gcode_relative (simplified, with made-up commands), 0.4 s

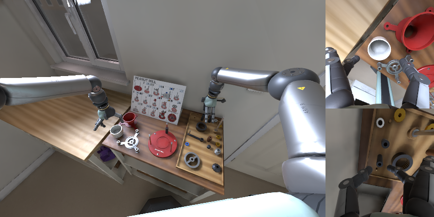R 639 -394 107, 1 0 -100, -99 16 -1, 34, tips 0 -27 145, 23 99 132, 0 25 147, -23 103 129. L 606 258 118, 0 -1 -100, 18 -98 1, 96, tips 0 58 145, 23 -99 132, 0 -56 146, -23 -102 129. Base. Camera 137 -11 694, 70 -9 -71, -13 -99 0

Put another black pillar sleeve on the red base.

T1 G91 G1 X-0.7 Y0.9 Z-3.3 A0.0 B0.0 C0.0 S33.9
T2 G91 G1 X0.0 Y0.0 Z0.0 A0.0 B0.0 C0.0 S95.7
